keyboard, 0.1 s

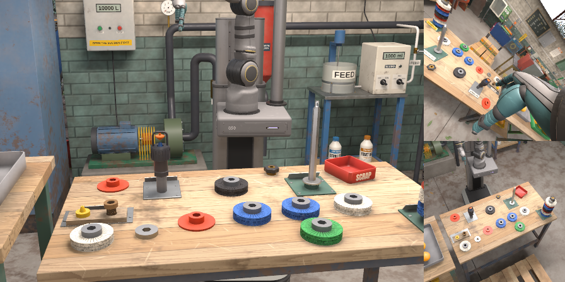R -102 105 1582, 0 100 0, 0 0 -100, 61, tips 13 -11 103, 13 89 104, 5 37 64. Base. Camera 559, 0 30 95, 100 0 0

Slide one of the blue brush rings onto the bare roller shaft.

> d1 w1 x1 B 5 -4 0.3
